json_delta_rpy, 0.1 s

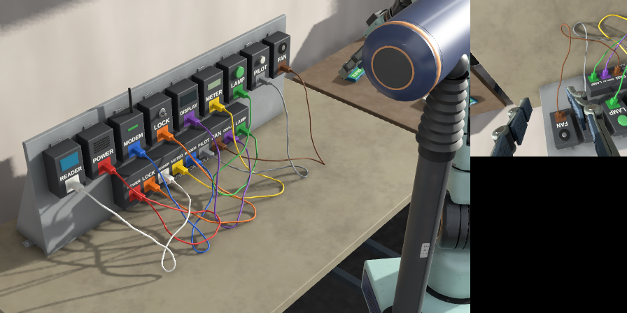R 642 65 290, 41 36 -84, -65 76 0, 60. Base. Camera -996 556 1209, 81 -9 -58, -11 -99 0

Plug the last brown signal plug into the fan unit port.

{"done": true}
